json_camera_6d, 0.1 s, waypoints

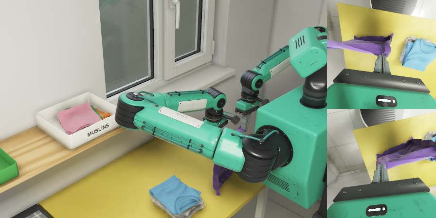R 346 74 1728, -7 92 40, -71 24 -66, 2. L 205 135 1621, 8 83 55, -70 44 -56, 2. Base. Camera 1907, 0 -87 -49
{"right": {"position": [0.346, 0.074, 1.728], "rotation": [0.701, 0.325, -0.635, -0.711, 0.236, -0.663], "gripper": 0.002}, "left": {"position": [0.205, 0.135, 1.621], "rotation": [0.708, 0.341, -0.618, -0.701, 0.439, -0.561], "gripper": 0.002}, "base": [0.000, 0.000, 0.000]}

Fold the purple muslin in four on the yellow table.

{"right": {"position": [0.329, 0.087, 1.759], "rotation": [0.695, 0.355, -0.626, -0.714, 0.234, -0.660], "gripper": 0.000}, "left": {"position": [0.186, 0.149, 1.650], "rotation": [0.711, 0.341, -0.615, -0.698, 0.451, -0.557], "gripper": 0.000}, "base": [0.000, 0.000, 0.000]}
